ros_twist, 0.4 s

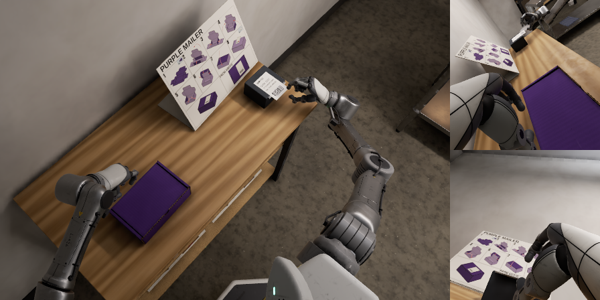R 522 -676 88, 78 51 -36, 42 0 91, 17, tips 16 27 122, 17 74 123, 7 47 80, -10 44 71. L 658 2 153, 0 0 -100, -8 100 0, 21, tips 15 -24 122, 17 -76 124, 7 -47 80, -11 -43 71. Base. Camera 170 115 1303, 27 -33 -90, -74 -67 2

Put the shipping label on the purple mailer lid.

right_twist: {linear: {x: 0.058, y: 0.036, z: -0.030}, angular: {x: 0.00, y: 0.00, z: 0.00}}
right_gripper: {position: 0.017}
right_thumb: {thumb_x: 0.000, thumb_y: 0.000, thumb_z: 0.000}
right_index: {index_x: 0.000, index_y: 0.000, index_z: 0.000}
right_middle: {middle_x: 0.000, middle_y: 0.000, middle_z: 0.000}
right_ring: {ring_x: 0.000, ring_y: 0.000, ring_z: 0.000}
left_twist: {linear: {x: 0.000, y: 0.000, z: 0.000}, angular: {x: 0.00, y: 0.00, z: 0.00}}
left_gripper: {position: 0.021}
left_thumb: {thumb_x: 0.000, thumb_y: 0.000, thumb_z: 0.000}
left_index: {index_x: 0.000, index_y: 0.000, index_z: 0.000}
left_middle: {middle_x: 0.000, middle_y: 0.000, middle_z: 0.000}
left_ring: {ring_x: 0.000, ring_y: 0.000, ring_z: 0.000}
cmd_vel: {linear: {x: 0.000, y: 0.000}, angular: {z: 0.000}}
